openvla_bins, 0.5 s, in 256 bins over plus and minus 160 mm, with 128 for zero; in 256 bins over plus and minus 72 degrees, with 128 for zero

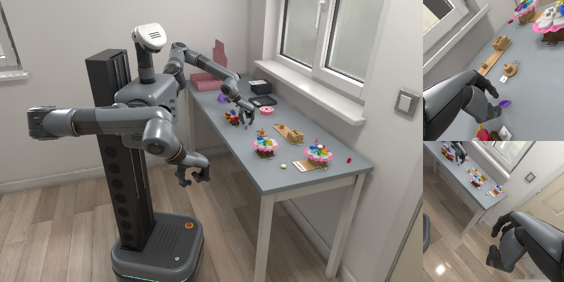R -52 127 901, 1 87 49, 86 -26 44, 8, tips 17 29 108, 25 63 109, 6 44 75, -13 40 67. L 194 -105 1641, 1 87 49, -100 -4 8, 8, tips 17 -29 124, 25 -64 125, 6 -44 75, -13 -40 67. Base. Camera 757, -1 -87 -49

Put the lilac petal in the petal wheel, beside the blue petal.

128 128 128 128 128 128 20 128 128 128 128 128 128 128 128 128 128 128 128 127 131 129 128 127 127 36 128 131 128 128 125 128 128 128 128 128 128 128 128 128 128
